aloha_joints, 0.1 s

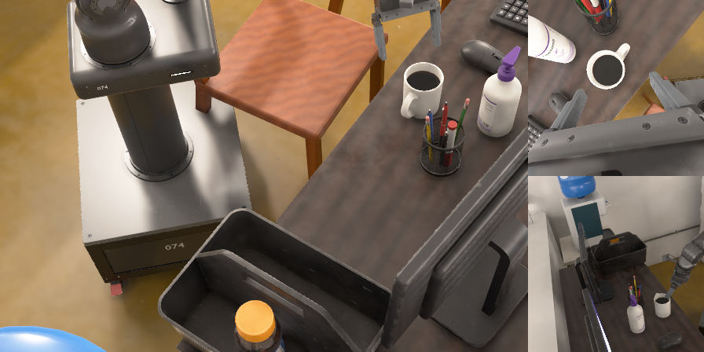R joints -103 41 -43 90 4 46 62, 319 604 155, 44 4 -90, 10 -99 1, 103. Camera 1439 243 1467, -55 2 -83, 16 98 -9
[-1.793, 0.712, -0.746, 1.577, 0.064, 0.798, 1.082, 0.94]

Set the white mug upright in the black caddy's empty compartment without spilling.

[-1.779, 0.719, -0.732, 1.573, 0.073, 0.783, 1.073, 0.94]
